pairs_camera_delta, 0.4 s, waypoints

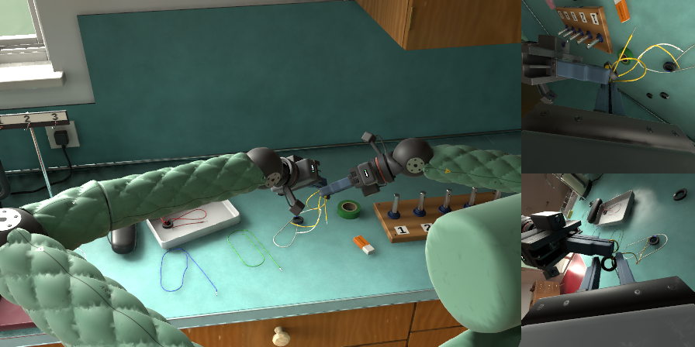R 157 41 1238, -88 37 31, 35 4 94, 28. L 141 23 1246, 66 16 73, -74 29 61, 2. Camera 889, -2 -83 -56

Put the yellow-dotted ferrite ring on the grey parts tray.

R: position x=+0 y=+0 z=+0 rotation rx=-0.7 ry=+0.0 rz=-0.2 grip=-27 | L: position x=+0 y=+0 z=+0 rotation rx=-0.4 ry=+0.2 rz=+0.2 grip=+13
